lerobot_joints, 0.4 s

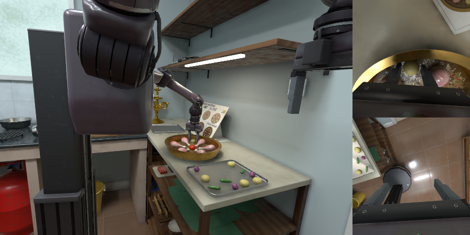R joints -13 139 28 113 -73 45 139, 421 -290 374, 0 0 -100, 0 -100 0, 110. L joints 89 67 -123 60 -60 16 -38, 447 588 31, -1 0 -100, 82 -57 0, 46. Torso joints 778. Base. Camera 120 -542 410, 17 97 -19, 99 -16 5
{"right_j1.pos": -13.4, "right_j2.pos": 139.3, "right_j3.pos": 27.8, "right_j4.pos": 113.3, "right_j5.pos": -72.6, "right_j6.pos": 45.5, "right_j7.pos": 139.2, "right_grip.pos": 100, "left_j1.pos": 89.2, "left_j2.pos": 67.0, "left_j3.pos": -122.8, "left_j4.pos": 59.6, "left_j5.pos": -60.2, "left_j6.pos": 15.8, "left_j7.pos": -37.9, "left_grip.pos": 42, "t1.pos": 777.7, "forward.pos": 0.0, "left.pos": 0.0, "turn_left.pos": 0.0}

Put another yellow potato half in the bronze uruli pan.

{"right_j1.pos": -13.3, "right_j2.pos": 139.3, "right_j3.pos": 27.8, "right_j4.pos": 113.4, "right_j5.pos": -72.6, "right_j6.pos": 45.5, "right_j7.pos": 139.2, "right_grip.pos": 100, "left_j1.pos": 91.7, "left_j2.pos": 68.3, "left_j3.pos": -122.4, "left_j4.pos": 61.3, "left_j5.pos": -62.8, "left_j6.pos": 14.7, "left_j7.pos": -38.4, "left_grip.pos": 42, "t1.pos": 777.8, "forward.pos": -0.1, "left.pos": 0.2, "turn_left.pos": 0.0}
